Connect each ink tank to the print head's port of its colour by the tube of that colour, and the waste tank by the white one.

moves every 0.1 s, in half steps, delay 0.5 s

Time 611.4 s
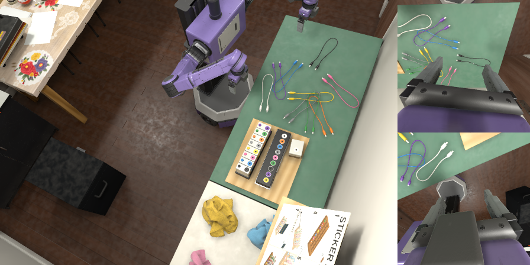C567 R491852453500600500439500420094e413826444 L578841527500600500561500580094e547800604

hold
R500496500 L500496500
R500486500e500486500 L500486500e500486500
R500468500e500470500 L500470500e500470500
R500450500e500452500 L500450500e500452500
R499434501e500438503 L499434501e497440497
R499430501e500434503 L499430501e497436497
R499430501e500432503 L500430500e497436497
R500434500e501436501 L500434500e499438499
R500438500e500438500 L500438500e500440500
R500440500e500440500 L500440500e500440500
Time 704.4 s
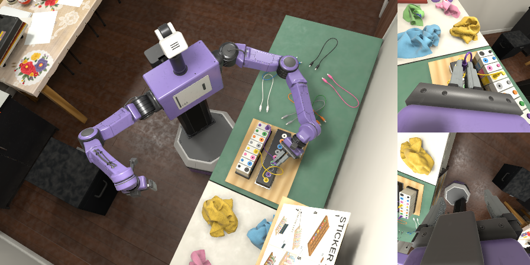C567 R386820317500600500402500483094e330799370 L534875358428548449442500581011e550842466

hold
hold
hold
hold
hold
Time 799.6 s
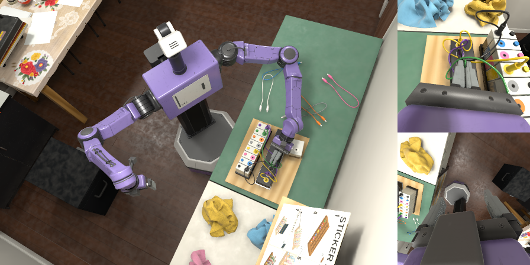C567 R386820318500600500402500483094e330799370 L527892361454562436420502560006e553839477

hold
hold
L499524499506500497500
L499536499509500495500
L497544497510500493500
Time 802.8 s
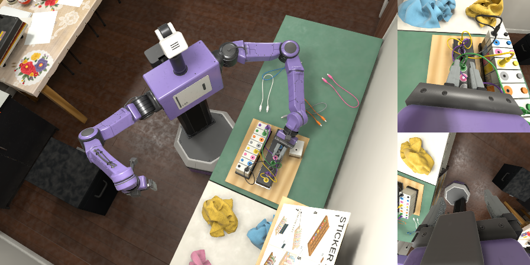C567 R386820317500600500402500483094e331799370 L532885367454562436419502559021e553835485

hold
L491516522500502500479
L483532543
L478556559501502501500
L478570559
L484570542
L489562524
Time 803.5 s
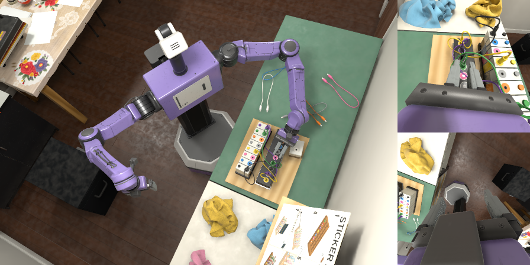C567 R386820317500600500402500483094e330799370 L532885368454562436420501559009e553835486

L490542498
L487524477
L482510462
L478502455
L476500454
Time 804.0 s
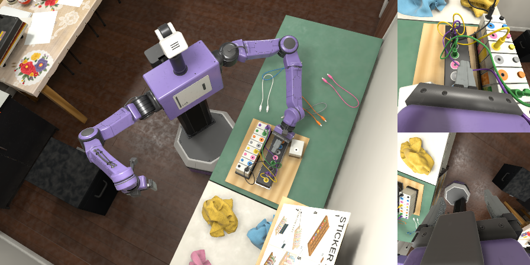C567 R386820317500600500402500483094e330799370 L529896377453562437420501560000e552837492

L478500455
L483500467
L491498481
L500488497
L507474513
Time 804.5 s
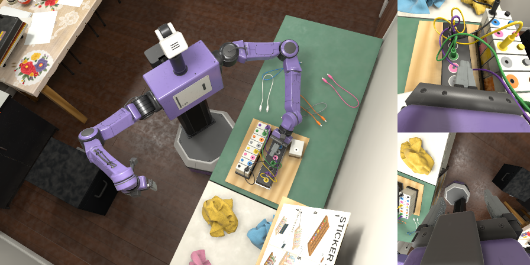C567 R386820317500600500402500483094e330799370 L526899371453562437420500560000e553839486

L514452530
L521436543
L518444540
L512462527
hold
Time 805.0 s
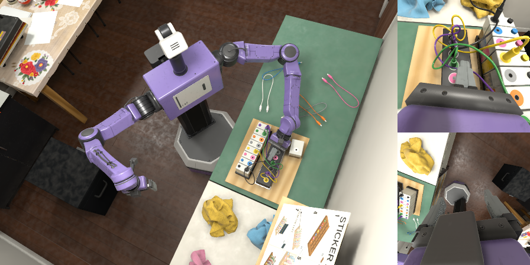C567 R386820317500600500402500483094e330799370 L524897368453562437420501560000e553839483

hold
hold
hold
hold
L504524507
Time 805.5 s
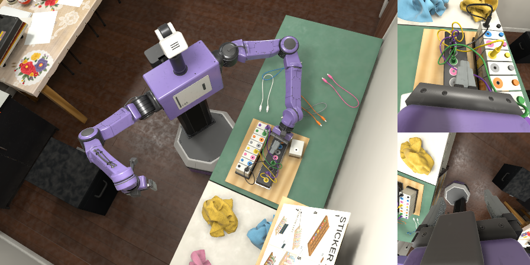C567 R386820317500600500402500483094e330799370 L527889374453562437420501560000e553835490

L505546514
L505562514
L502558509
L493542493
L485524478
L479510465
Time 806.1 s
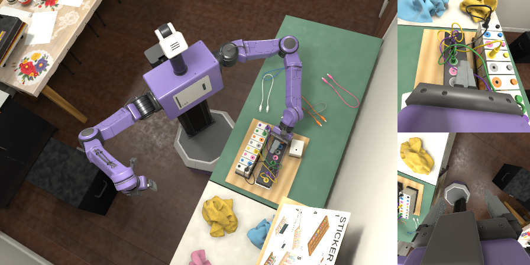C567 R386820317500600500402500483094e330799370 L527890374453562437420501560000e553836490

L476504459
L475500455
L475500455
L475500455
L475502458
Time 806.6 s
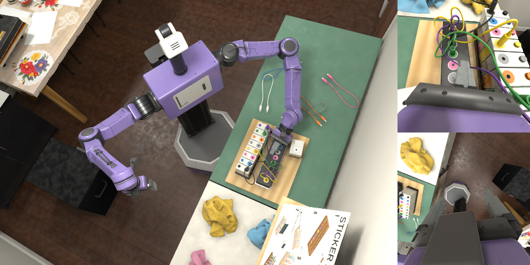C567 R386820317500600500402500483094e330799370 L527898374453562437420501560000e553838488

L481502468
L490500480
L497490494
L507476505
L516454520
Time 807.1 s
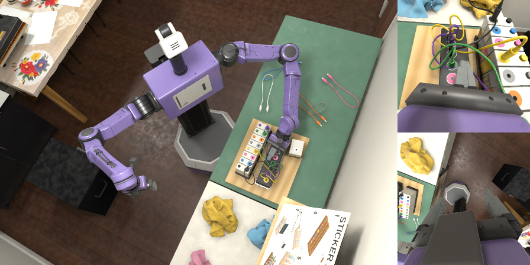C567 R386820317500600500402500483094e330799370 L522898366453562437420500560000e553839480

L523438536
L521444538
L513460529
hold
L503494503
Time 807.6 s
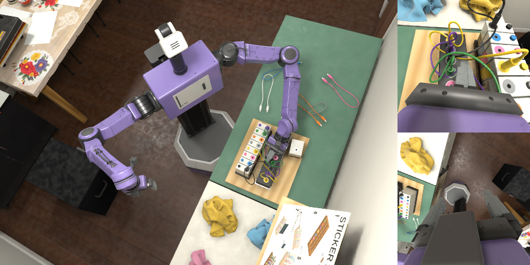C567 R386820317500600500402500483094e330799370 L521897364453562437420500560000e553838479

R500502497
hold
hold
hold
hold
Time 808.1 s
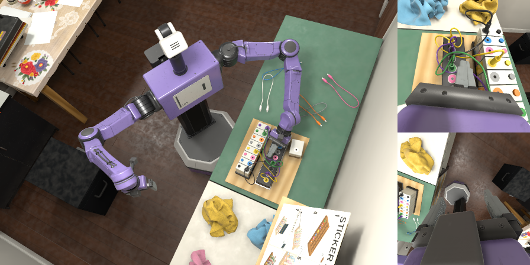C567 R386820317500600500402500483094e330799370 L524889369453562437420501560000e553835485

L520490522503498497525
L541480547507492496500
L573466582517480489500
L593458610528468483500
L611456629539458478500
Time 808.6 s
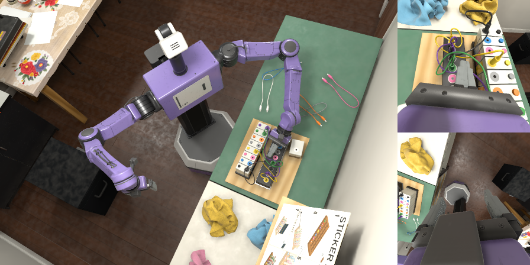C567 R386820317500600500402500483094e330799370 L524889369453562437420501560000e553835486

L617460639546452476500
L624468644550450478500
L627478650553448481500
L627488652553448484500
L625496657554448488500
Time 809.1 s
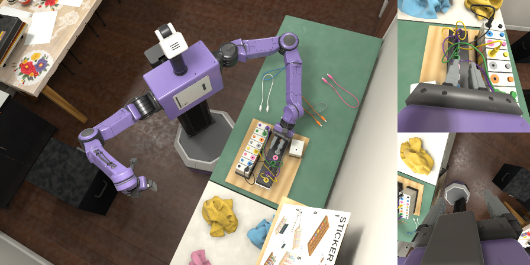C567 R386820317500600500402500483094e330799369 L534884381463569438415500552025e552830499

L624504658554448491500
L624508658557448494500
L621514658558448498500
L618518658558448501500
L615526658556448505500
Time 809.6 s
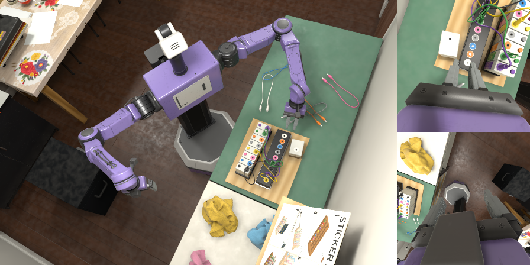C567 R386820317500600500402500483094e330799369 L556879407490589456403500523025e546828515

L612534657556448508500
L608544656555448512500
L604554651555448515500
L599566646553448519500
L593574637550450522500
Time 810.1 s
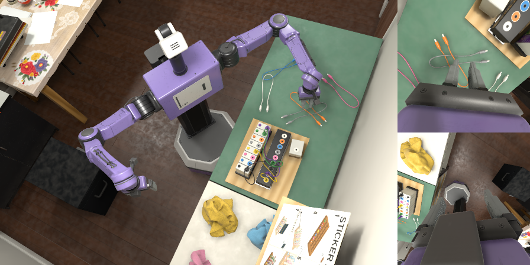C567 R386820317500600500402500483094e330799370 L579881436501599488400500491025e544829519

Re499500501 L581578621543458520500e532516419
L569572602533468516500
L552560577522478509500
L536546554
L524530535
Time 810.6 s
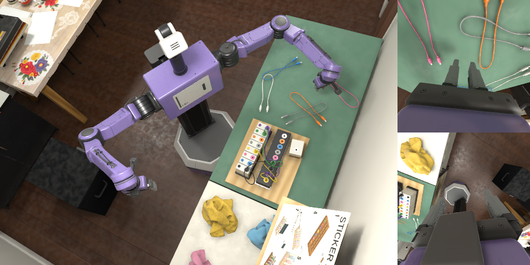C567 R386820317500600500402500483094e330799370 L598890464490597520409500459025e547829512

L516518520
hold
hold
L501502501
hold
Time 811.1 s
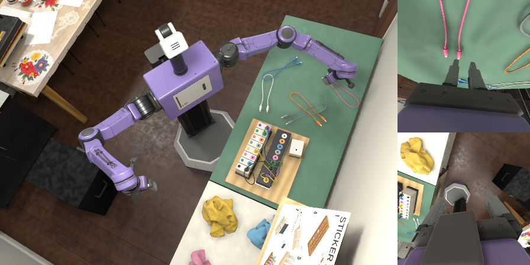C567 R387820317500600500402500483094e330799370 L609902480476591534418500443025e551832501

hold
hold
hold
L499518501501500501500
L497536503
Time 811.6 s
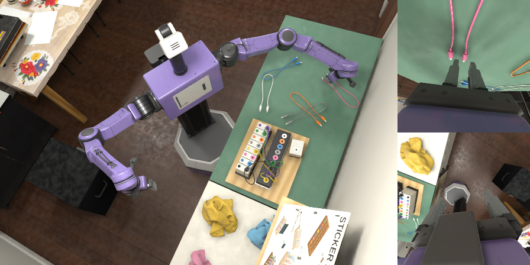C567 R386820317500600500402500483094e330799370 L611904482477591535418501443025e551833500

L496548501500500503500
L497550503
L497540500
L499530501
hold
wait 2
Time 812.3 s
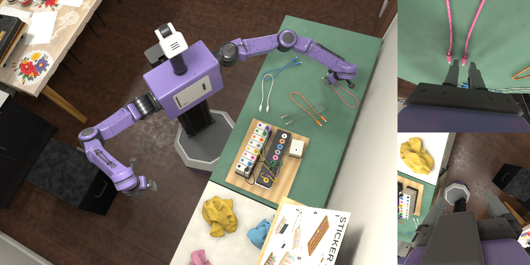C567 R386820317500600500402500483094e330799370 L611909482476590535418500443025e552835498

hold
L500504500501500501475
hold
hold
hold
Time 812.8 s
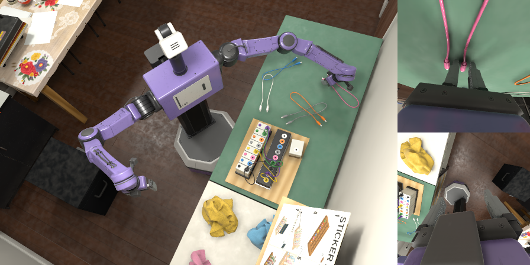C567 R386820317500600500402500483094e330799370 L610913482476591535418500443025e552836497

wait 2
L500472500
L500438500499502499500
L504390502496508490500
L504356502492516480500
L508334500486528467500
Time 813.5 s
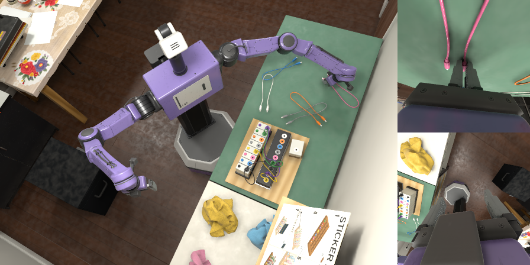C567 R386820317500600500402500483094e330799370 L610913482475590535418500443011e552836496

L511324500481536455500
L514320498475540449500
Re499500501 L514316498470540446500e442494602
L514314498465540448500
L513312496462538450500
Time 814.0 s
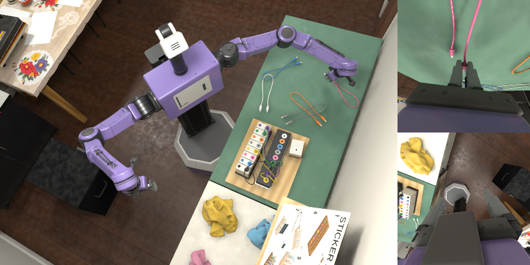C567 R386820317500600500402500483094e330799370 L611895482485593533415505448012e549830507

L510310496459536456500
L510310493456534461500
L507312493453534470500
L503312492451532477500
L502310490450534484500
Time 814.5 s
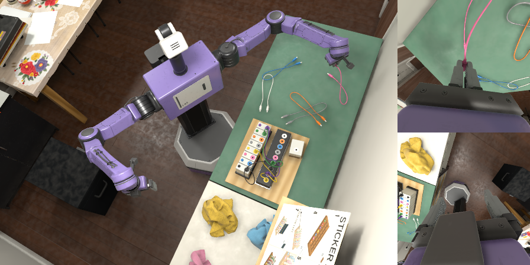C567 R386820317500600500402500483094e330799370 L614861482522597514409526468010e539828526

L498312483448534491500
L493328457446538501500
L488352422446540506500
L481402376446544515500
L478452341448548521500
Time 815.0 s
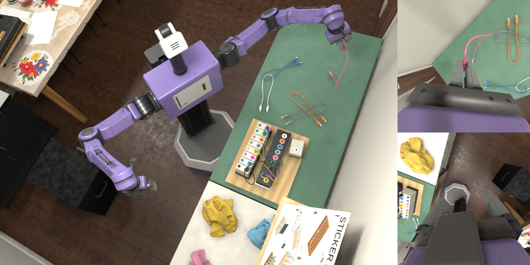C567 R386820317500600500402500483094e330799370 L615823480540588476409536479010e537828528

L473496321449552525500
L472522316451554529500
L469536319452556533500
L468540326455558536500
L469540330457558536500
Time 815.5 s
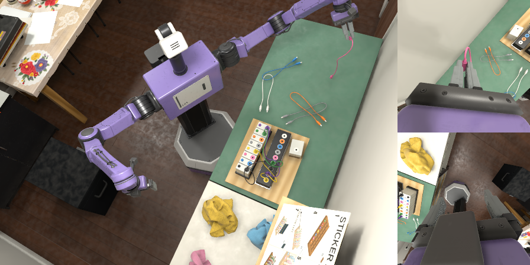C567 R386820317500600500402500483094e330799370 L613802466527578443404526491010e545822516

L469542333462558535500
L473544332468548530500
L474550331476536522500
L470558332
L461568340494510505500e506536421
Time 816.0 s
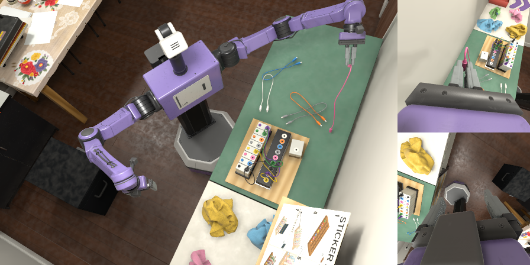C567 R386820317500600500402500483094e330799370 L607807433487559420403508522010e550820505

L439584366e504558483
L416600397e500566535
L395614436e495562589
L378620468
L366624490
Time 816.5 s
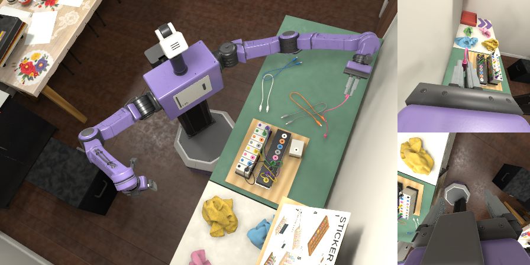C567 R386820317500600500402500483094e330799370 L602817402461543419410500543010e553821483

L358624500
L357626504
L358626506
L360626507
L362626507
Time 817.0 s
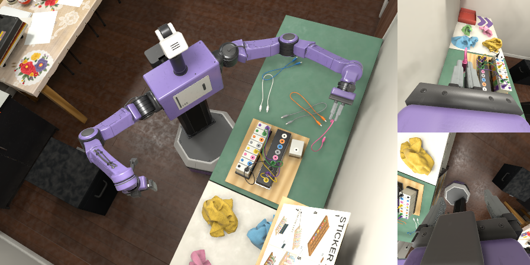C567 R387820317500600500402500483094e330799370 L585837388461543419410500543010e552832495

L365628504
L374628502
L397624494
L423618490
L452598487
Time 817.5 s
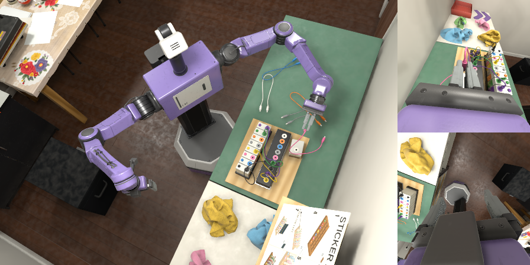C567 R386820317500600500402500483094e330799370 L559860388461543419410500543010e548831510

L472576488
L488550490500500500500
L495530494
L497516497
hold
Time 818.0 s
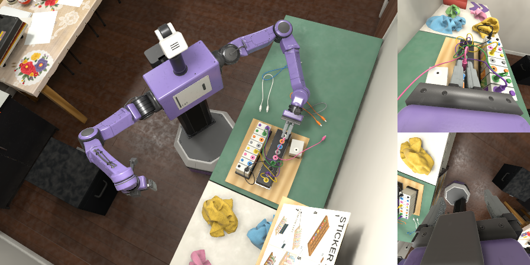C567 R386820317500600500402500483094e330799370 L541882387461543419410500543010e548833511

hold
hold
L500500500
hold
hold
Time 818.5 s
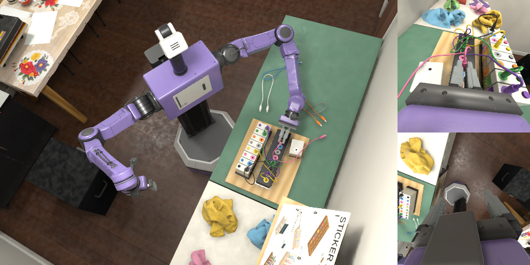C567 R386820317500600500402500483094e330799370 L539889386461543419410500544010e548836508

L503492521501498499500
L508486544506492497500
L514492566520480492500
L518504576533466489500
L519516577544456486500
L521522576550450486500
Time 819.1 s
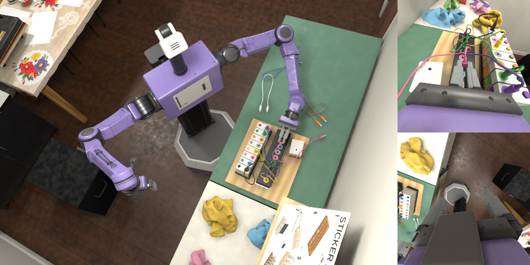C567 R386820317500600500402500483094e330799370 L539889386461543419410500543010e548836508

L521526576553446489500
L525528577554442491500
L525530580555440495500
L526528582557440497500
L523528584557440502500
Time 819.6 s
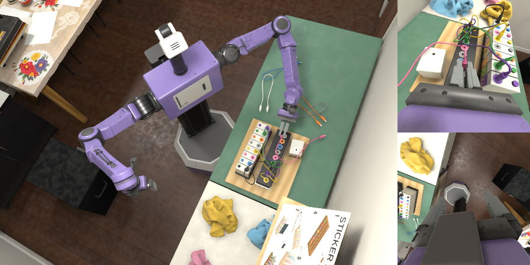C567 R386820317500600500402500483094e330799370 L542889398476558422404499528010e544826519

L520528587558440507500
L518528587558440512500
L513528588557442518500
L509528590556442522500
L506526589554442526500
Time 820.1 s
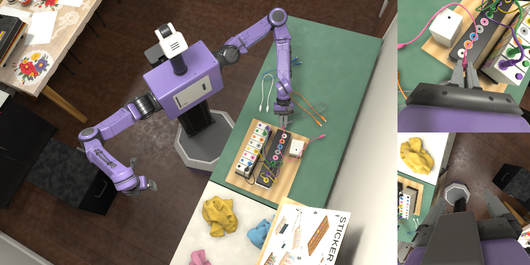C567 R386820317500600500402500483094e330799370 L545895414505584447401499489010e541821523

L504526586553442530500
L499528585550444533500
L501536584544448533500
L501546581536456530500
L502552567525470521500
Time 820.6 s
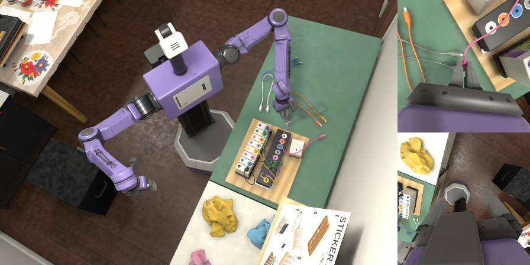C567 R386820317500600500402500483094e330799370 L548900428509597478410499457010e543823521

L501554545
L500542524
L500528511501498501514
hold
hold
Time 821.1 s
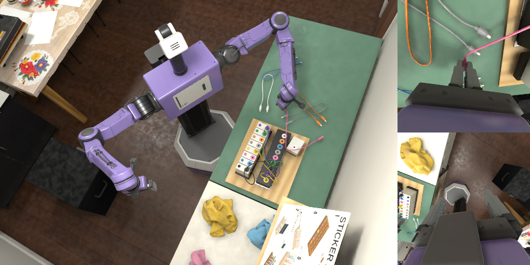C567 R386820317500600500402500483094e330799370 L549906444492599507429499429010e544825519

L500500500500500500500
hold
L499490499e499492499
L499478499e497486503
L500460500e494476508
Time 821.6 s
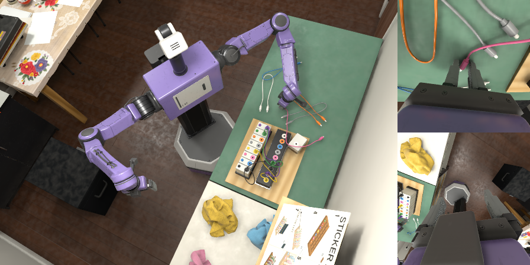C567 R386820317500600500402500483094e330799370 L549913448488599511433500426024e544826519

L500444500
L500446500
hold
L500482500
hold
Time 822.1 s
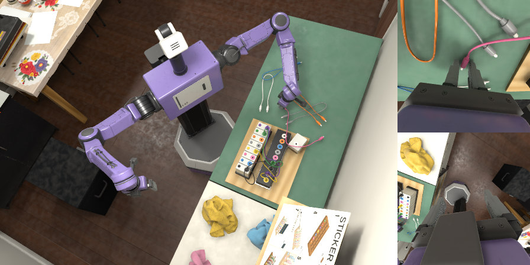C567 R386820317500600500402500483094e330799370 L548910448488599511433500426024e544824519

hold
hold
hold
L500472500
L500442500
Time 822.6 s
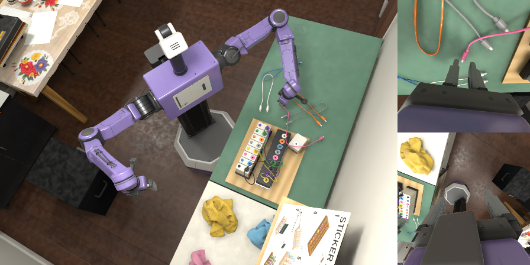C567 R386820317500600500402500483094e331799370 L549904448488599511433500426024e543822520

L501398499497500497500
L501370499495500494500
L503354497491500490500e470474538
L503352497489500488500e473488536
L503366497489500488500e479502530
L501388499491500490500e486512521
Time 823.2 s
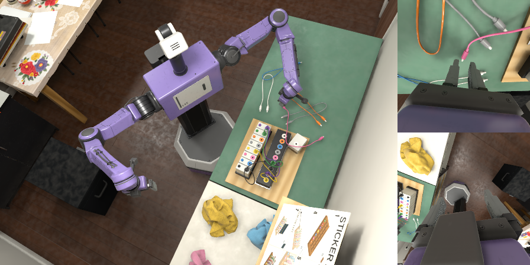C567 R386820317500600500402500483094e331799370 L549900448488599511433500426024e542820522

L501426501e494514508
L501458501
hold
hold
hold
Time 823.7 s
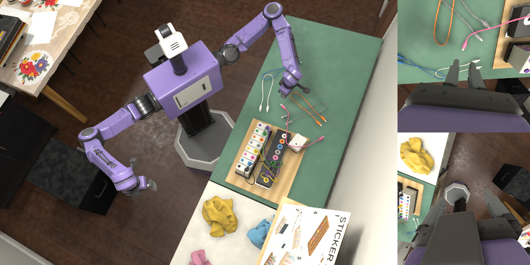C567 R386820317500600500402500483094e330799370 L549874447495600504433500426024e537817528

hold
hold
L502502496500502500500
L508508488500510503500
L517516474497520506500e522522474
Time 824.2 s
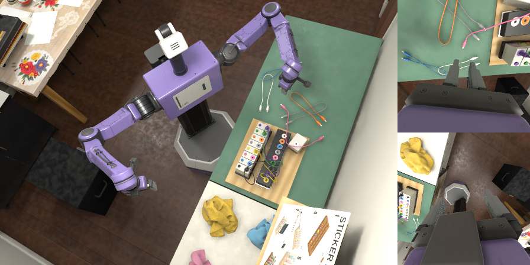C567 R386820317500600500402500483094e330799370 L549867447497600503433500426024e537819528

L527526459495534510500e534534458
L536536439495550510500e545542440
L544548421497564511500e553548419
L546558406500580508500e559548396
Re500498500 L550564392503592506500e559540375
Re500500500 L553564383508602500500e554526355
L557556379517610495500e548506339
